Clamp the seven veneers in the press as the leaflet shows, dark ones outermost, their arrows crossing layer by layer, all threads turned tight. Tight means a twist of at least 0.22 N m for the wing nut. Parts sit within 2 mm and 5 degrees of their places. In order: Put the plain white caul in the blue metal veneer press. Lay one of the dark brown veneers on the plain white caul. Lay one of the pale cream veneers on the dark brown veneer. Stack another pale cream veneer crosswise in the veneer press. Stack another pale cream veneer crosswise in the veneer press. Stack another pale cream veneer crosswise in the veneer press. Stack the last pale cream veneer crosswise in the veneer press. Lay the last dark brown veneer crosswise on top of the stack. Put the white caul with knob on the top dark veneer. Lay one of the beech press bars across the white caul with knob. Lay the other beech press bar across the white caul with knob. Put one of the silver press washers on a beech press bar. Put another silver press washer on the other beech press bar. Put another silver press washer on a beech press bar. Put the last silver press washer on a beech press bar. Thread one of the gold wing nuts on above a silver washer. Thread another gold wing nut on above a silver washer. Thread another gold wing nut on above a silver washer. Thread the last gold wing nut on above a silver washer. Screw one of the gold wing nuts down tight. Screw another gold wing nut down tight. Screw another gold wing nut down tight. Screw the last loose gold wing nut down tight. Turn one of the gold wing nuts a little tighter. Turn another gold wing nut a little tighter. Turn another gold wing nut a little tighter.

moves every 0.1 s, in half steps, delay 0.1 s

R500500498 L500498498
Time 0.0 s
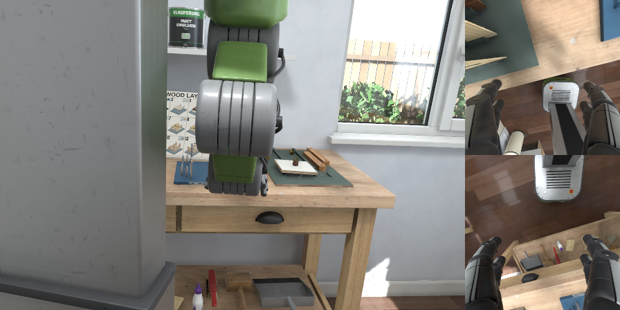C515 R506586473500600500402500520126t518426647i518574647m482574647r482426647e502551401 L415586522500600500598500480126t518574647i518426647m482426647r482574647e408547449

R500494498 L500494498
R500480498e500482500 L500480498e500482500
R500464498e500466500 L500464498e500466500
R500452498e500458500 L500452498e500456500
R499450496e500458498 L499450496e500452500
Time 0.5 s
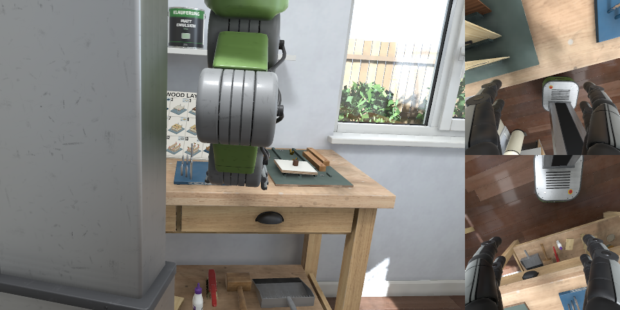C515 R506580473500600500402500520126t518426647i518574647m482574647r482426647e502546401 L415580522500600500598500480126t518574647i518426647m482426647r482574647e408543449

R500452498e500458500 L500452498e500454500
R500456498e500458500 L502456498e500456500
R500460498e500458502 L502460498e500460500
R500470498e500466500 L500470498e500468500
hold
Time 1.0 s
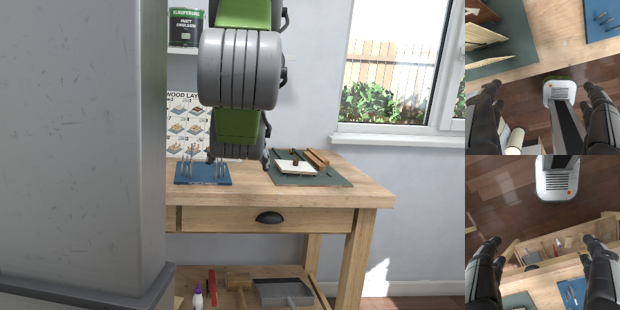C515 R506567472500600500402500520126t518426647i518574647m482574647r482426647e502532401 L415567522500600500598500480126t518574647i518426647m482426647r482574647e408528449

R502496498
hold
hold
hold
B500502500
B502507499
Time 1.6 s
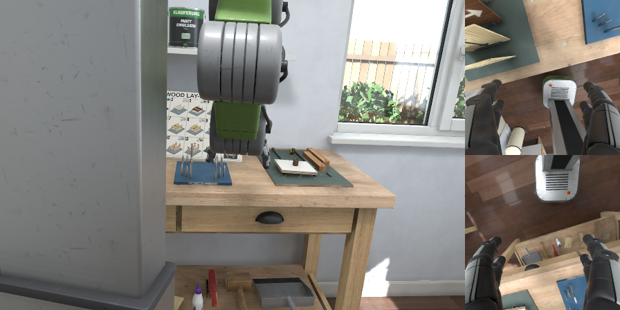C515 R506567472500600500402500520126t518426647i518574647m482574647r482426647e502532401 L415567522500600500598500480126t518574647i518426647m482426647r482574647e408528449

B504515498
B506523496
B508530495
B511537494
B512544494
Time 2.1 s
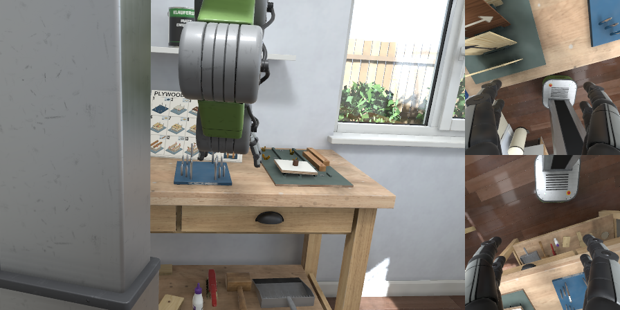C515 R497567477500600500402500521126t518426647i518574647m482574647r482426647e489532407 L407567527500600500598500478126t518574647i518426647m482426647r482574647e396528456

B513549493
B515553492
B516556491
B516559491
B517561491
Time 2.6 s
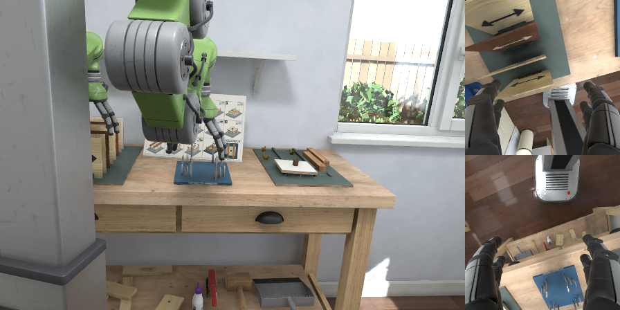C515 R476567488500600500403500524126t518426647i518574647m482574647r482426647e468532417 L387567541500600500597500476126t518574647i518426647m482426647r482574647e376528468

B517562490
B517562490
B517560491
B516557491
B515554492
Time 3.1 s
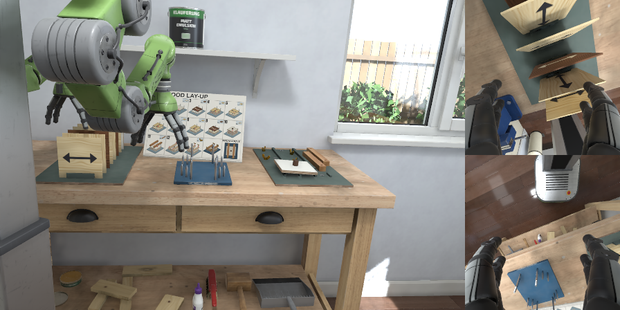C515 R445567505500600500404500528126t518426647i518574647m482574647r482426647e432532435 L358567561500600500596500472126t518574647i518426647m482426647r482574647e343528491

B514550492
B512545493
B510539494
B509532495
B507525496
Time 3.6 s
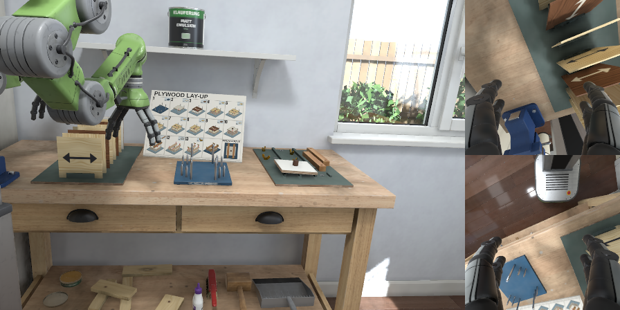C515 R425567517500600500405500530126t518426647i518574647m482574647r482426647e412532447 L339567575500600500595500469126t518574647i518426647m482426647r482574647e324528504

B505517498
B503509499
hold
hold
hold
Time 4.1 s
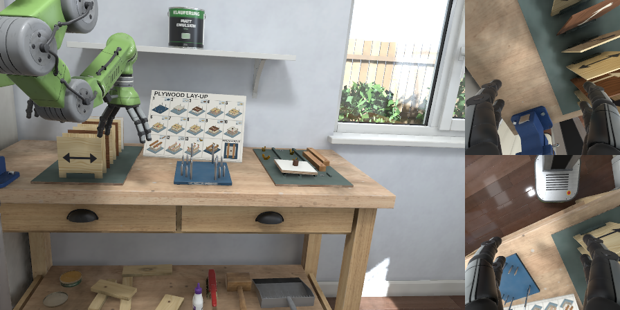C515 R420567520500600500405500531126t518426647i518574647m482574647r482426647e408532449 L335567579500600500595500469126t518574647i518426647m482426647r482574647e320528507

hold
hold
hold
R521502504503498491500 L502498502500520500500t500495500i500505500m500505500r500495500
R550502509503494481500 L506496501498542502500t500489500i500511500m500511500r500489500
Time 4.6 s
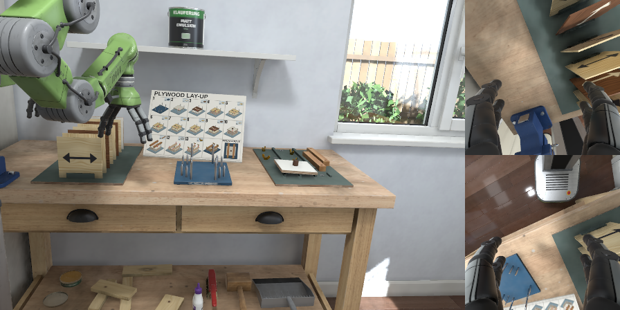C515 R421567520501600500405501531126t518426647i518574647m482574647r482426647e408533450 L335567579500600500594500467126t518574647i518426647m482426647r482574647e320528508

R580500516505492469500 L511496502499560504500t500488500i500512500m500512500r500488500
R602498524507490460500 L513496504499572506500t500490500i500511500m500511500r500489500
R619490531508488452500 L515496503497578507500t500493500i500511500m500511500r500489500
R629478538508486446500 L513496504499578506500t500495500i500511500m500511500r500489500
R629464542510486443500e505524515 L511496504499578506500t500495500i500511500m500511500r500489500e509504504
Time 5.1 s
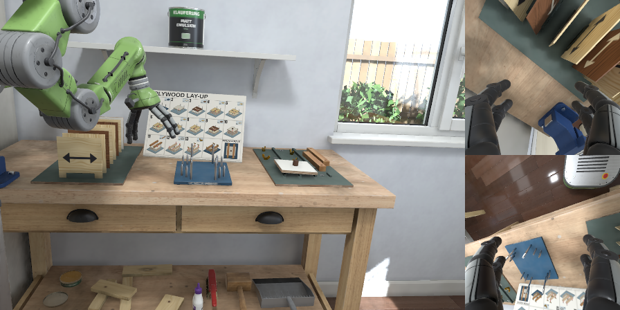C515 R448566528534594507408532523126t518426647i518574647m482574647r482426647e409540456 L338566581495600499556503417098t518558647i518444647m482444647r482556647e322530511

R626452542512484441500e503508506 L511498502499578506500t500494500i500511500m500511500r500489500e508498501
R620440543511484439500e500504500 L511496502501578508500t500493500i500511500m500511500r500489500e508500499
R614430544513484439500e502504502 L513496502503578508500t500492500i500511500m500511500r500489500e508508497
R604418548513482439500e503502504 L513496504504578509500t500491500i500512500m500512500r500488500e507512495
R596408550511480437500e502502502 L513498502504578511500t500491500i500512500m500512500r500488500e504512491
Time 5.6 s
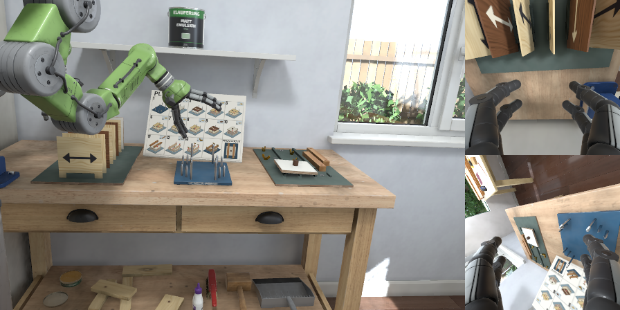C515 R480553540572566521430570516126t518426647i518574647m482574647r482426647e411540459 L341566582490599506492505400075t518549647i518459647m482459647r482541647e324530510

R583400552510478433500e502498502 L513496502506578511500t500491500i500512500m500512500r500488500e501514486
R571392554510478431500e502496500 L511496502508578509500t500490500i500511500m500511500r500489500e499520482
R555382555510474429500e505494503 L511496502512578510500t500488500i500506500m500506500r500494500e496528478
R537378558507470426500 L509498503514578510500t500488500i500505500m500505500r500495500
R515380558505466424500 L509496503516578507500t500498499i500503499m500503499r500497499
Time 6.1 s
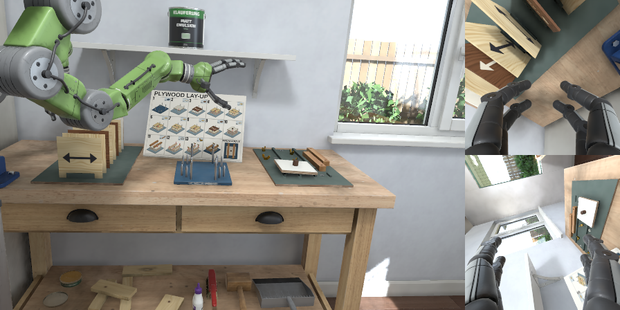C515 R502523555590513542480597514126t518426647i518574647m482574647r482426647e413538463 L345565584489597521426506433043t518534647i518475647m482475647r482525647e324536506

R495388560502464422500 L509496503517578505500t500492498i500515496m500515496r500485496
R472404560498460423500 L509498503519578505500t500497500i500501500m500501500r500499500
R456422559495458426500 L509498503518578501500t500496501
R440446549491456426500e532520519 L507498503520576496500t500498501
R429468543487454427500e526482511 L507498505521576492500
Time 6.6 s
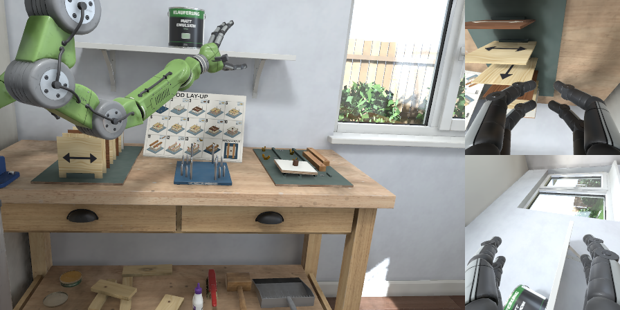C515 R499494573560458568542589518126t518426647i518574647m482574647r482426647e420546470 L348564586508592539400508502028t518525647i518480646m482480646r482520646e320546499

R410482532485448419500e530468507 L505498503523576490500e482526493
R410516520481450426500 L505498503522576486500i500499500m500499500r500501500
R417556511472450434500 L505498507521576484500
R425578499467448439500 L504498511521574482500
R436600481463448442500 L506500519521574480500
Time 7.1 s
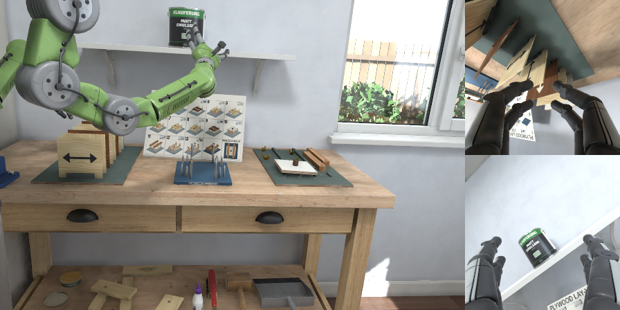C515 R473498582487457590580549535126t518426647i518574647m482574647r482426647e430542473 L352564588550579535433509574030t518523647i518477647m482477647r482523647e315552500

R447612463463450442500 L506502533521572480500
R461620444462452446500 L503506560519568482500
R477618431461454450500 L499510586516556485500
R492612422463458454500 L494512601510534490500
R502600420466462459500e533472504 L491512607
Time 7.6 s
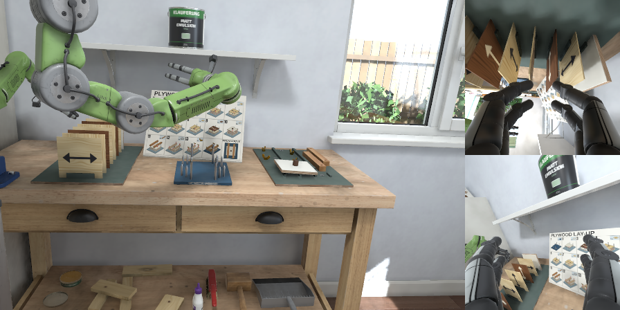C515 R462531569440506580578524557126t518426647i518574647m482574647r482426647e439540473 L353566603576564508489501599030t518523647i518477647m482477647r482523647e311544527

R507580426472470468500e527468503 L491512605502500502500
R511558437477476476500 L491512597
R508540456485484482500 L492512579
R505524473490490490500 L495508560
R501510484495494495500 L497504531
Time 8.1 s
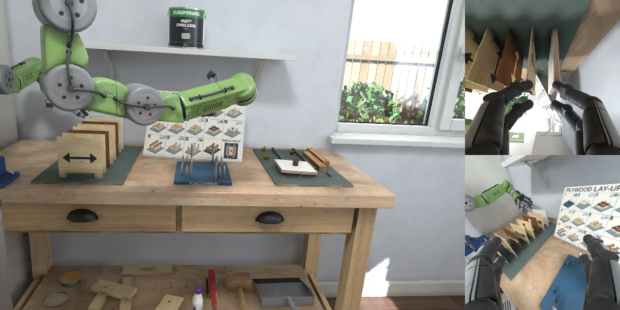C515 R464549553430535562570519569126t518426647i518574647m482574647r482426647e443535473 L351569629577563505493501600030t518523647i518477647m482477647r482523647e309528550

hold
hold
L499498496
hold
L500500498500500500500
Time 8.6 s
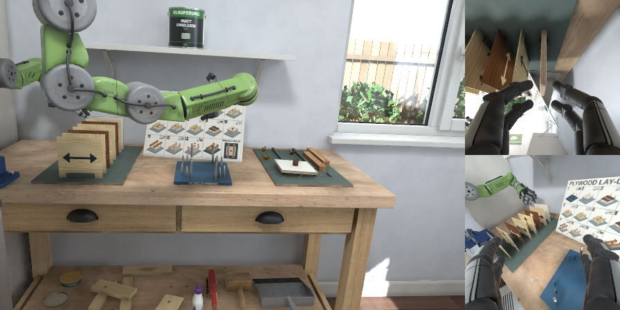C515 R464550551429537560569519570126t518426647i518574647m482574647r482426647e443534473 L351569632576564507491500600030t518523647i518477647m482477647r482523647e309528550

hold
hold
hold
hold
Rt500498499i500502499m500502499r500498499
Rt500491495i500509495m500509495r500491495
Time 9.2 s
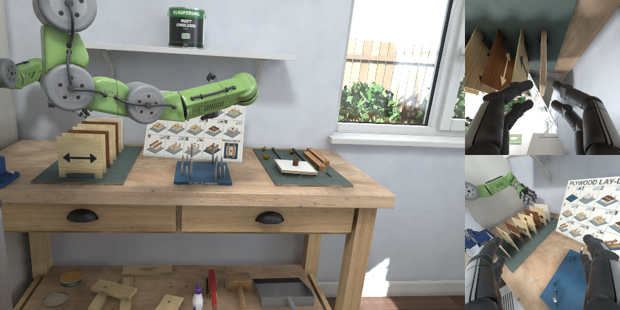C515 R464550551429537560569519570126t518426647i518574647m482574647r482426647e443534473 L351570632576564507491500600030t518523647i518477647m482477647r482523647e309528551

Rt500482488i500519489m500519489r500481489
Rt500477484i500524485m500524485r500476485
Rt500481485i500521486m500521486r500479486
Rt500490491i500512491m500512491
hold
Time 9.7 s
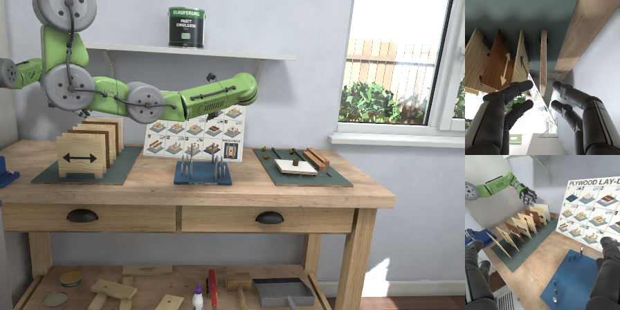C515 R464550551429537560569519570126t518402631i518597633m482597633r482403633e443534473 L351570632576564507491500600030t518523647i518477647m482477647r482523647e309528551

hold
hold
L516522499t500494500i500505500m500505500r500495500
L531544501
L535548502t500494500i500505500m500505500r500495500
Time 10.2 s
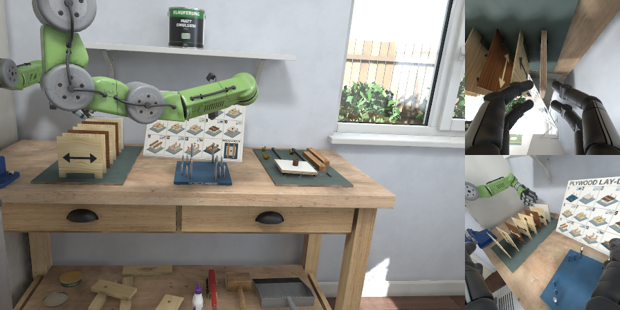C515 R464550551429537560569519570126t518399627i518602629m482602629r482398629e443534473 L353573632576564506491500600025t518520647i518479647m482479647r482521647e309528551

L531540501t500494500i500505500m500505500r500495500
L518522499t500494500i500505500m500505500r500495500
Lt500494500i500505500m500505500r500495500
Lt500494500i500505500m500505500r500495500
Lt500499500i500506500m500506500r500495500
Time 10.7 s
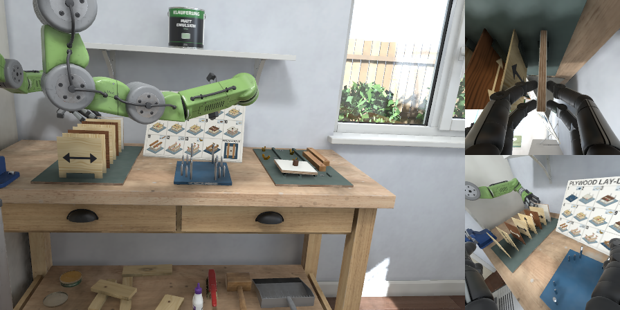C515 R464550551429537560569519570126t518399627i518602629m482602629r482398629e443534473 L358580633576564507491500600010t518511647i518486647m482486647r482513647e312528552

R497498496 Li500501500m500501500r500495500
Lt500496499i500503499m500503499r500498500
Lt500483492i500520490m500520490r500481490
Lt500472484i500537477m500537477r500465477
L499498496t500465477i500546465m500546465r500456466
Lr500458468
Lt500467478m500545467
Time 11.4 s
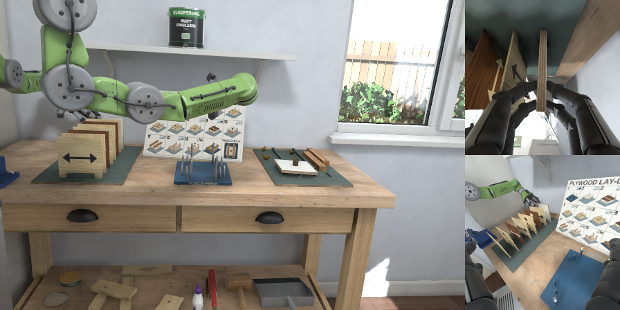C515 R464550551429537560569519570126t518399627i518602629m482602629r482398629e443534473 L358581633576564507491500600005t518509647i518488646m482488646r482509646e312529552

Li500545467
hold
hold
L499496494
L499494494
L497494494
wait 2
